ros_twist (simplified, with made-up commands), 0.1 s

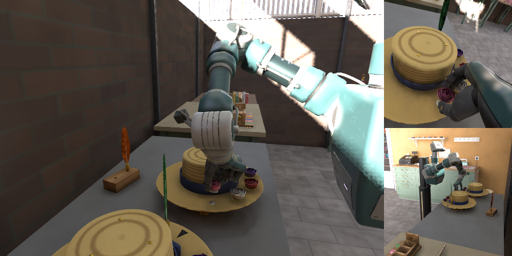R 369 -43 125, 28 -13 -95, -42 -91 0, 26, tips 15 26 124, 24 67 125, 6 67 125, -10 43 56, -22 42 51. Base. Camera 250 498 433, 30 -91 -28, -95 -31 0

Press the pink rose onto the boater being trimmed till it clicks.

twist: {linear: {x: 0.000, y: 0.000, z: 0.000}, angular: {x: 0.00, y: 0.00, z: 0.00}}
gripper: {position: 0.011}
thumb: {thumb_x: 0.000, thumb_y: 0.000, thumb_z: 0.000}
index: {index_x: 0.000, index_y: 0.000, index_z: 0.000}
middle: {middle_x: 0.000, middle_y: 0.000, middle_z: 0.000}
ring: {ring_x: 0.000, ring_y: 0.000, ring_z: 0.000}
little: {little_x: 0.000, little_y: 0.000, little_z: 0.000}
cmd_vel: {linear: {x: 0.000, y: 0.000}, angular: {z: 0.00}}
